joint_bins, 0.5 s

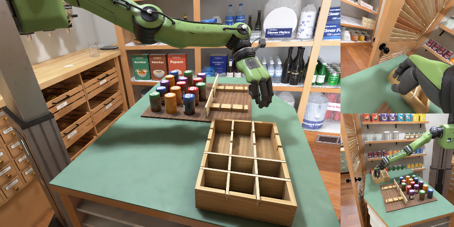R joints 29 52 37 -81 101, 344 -748 1002, 2 -15 -99, -67 -74 10, 17, tips 15 31 124, 24 63 125, 7 63 125, -10 40 66. Torso joints 867. Base. Camera -274 -952 1293, 64 62 -46, 66 -74 -8

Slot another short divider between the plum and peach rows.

128 128 126 130 128 45 128 128 128 128 128 128 128 128 128 128 128 128 128 128 128 157
